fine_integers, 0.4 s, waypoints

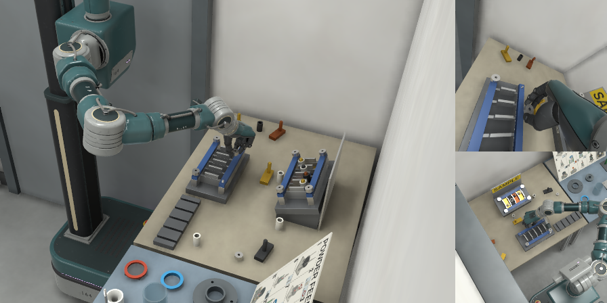R 525 -63 108, -1 0 -100, 38 92 0, 14, tips 15 33 125, 24 61 126, 6 62 125, -10 43 56, -22 42 51. Base. Camera 909 -1338 1170, -24 74 -63, 94 34 5
52450,-6298,10819,-6134,-30758,18,1407,1489,3259,12471,2443,6120,12591,614,6211,12482,-994,4290,5582,-2188,4163,5069,0,0,0

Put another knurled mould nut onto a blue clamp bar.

52408,1443,9452,-5571,-30902,31,0,1640,4451,12150,2305,5432,12390,601,5745,12290,-1005,4313,5570,-2151,4164,5060,-7,-8,0
